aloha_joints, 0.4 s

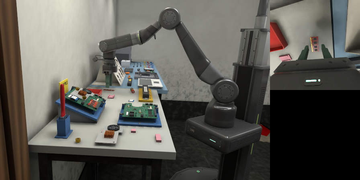R joints 45 48 57 0 74 -4, 451 -489 34, 0 0 -100, -66 -75 0, 45. Torso joints 301. Camera 988 629 309, -53 -82 -24, -85 53 4
[0.791, 0.844, 1.002, 0.001, 1.295, -0.068, 0.41, 0.301]

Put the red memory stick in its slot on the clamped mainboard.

[0.790, 0.864, 1.029, 0.002, 1.247, -0.067, 0.41, 0.301]
